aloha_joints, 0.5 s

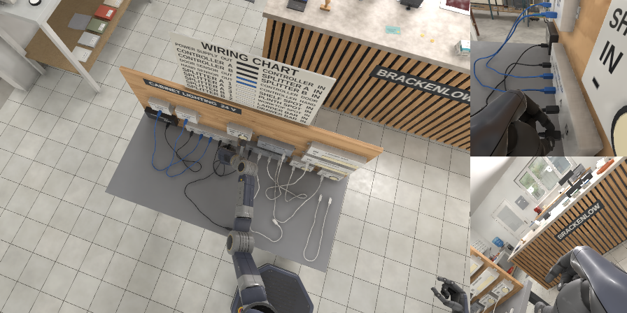R joints 84 28 -22 71 95 -97 2, 396 -444 180, 34 93 -14, 94 -35 0, 18, tips 15 23 124, 15 70 125, 6 43 74, -10 40 66, -22 39 60. L joints 30 56 -26 36 -17 -57 114, 693 537 86, 64 8 -77, 21 -97 8, 0, tips 8 -40 123, 16 -59 126, 7 -45 63, -11 -43 56, -22 -42 51. Torso joints 668. Base. Camera 248 350 1402, 30 10 -95, 34 -94 0
[0.523, 0.982, -0.454, 0.634, -0.302, -1.000, 1.997, 0.00, 0.008, -0.040, 0.123, 0.016, -0.059, 0.126, 0.007, -0.045, 0.063, -0.011, -0.043, 0.056, -0.022, -0.042, 0.051, 1.474, 0.494, -0.380, 1.240, 1.652, -1.691, 0.030, 0.19, 0.015, 0.023, 0.124, 0.015, 0.070, 0.125, 0.006, 0.043, 0.074, -0.010, 0.040, 0.066, -0.022, 0.039, 0.060, 0.668, 0.000, 0.000, 0.000]

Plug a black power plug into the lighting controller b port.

[0.474, 1.026, -0.453, 0.554, -0.330, -1.028, 2.081, 0.00, 0.019, -0.072, 0.106, 0.023, -0.023, 0.106, 0.007, -0.045, 0.063, -0.011, -0.043, 0.056, -0.021, -0.041, 0.051, 1.471, 0.497, -0.381, 1.235, 1.652, -1.688, 0.029, 0.19, 0.015, 0.023, 0.123, 0.015, 0.070, 0.125, 0.006, 0.043, 0.074, -0.010, 0.040, 0.065, -0.021, 0.039, 0.060, 0.668, 0.000, 0.000, 0.000]
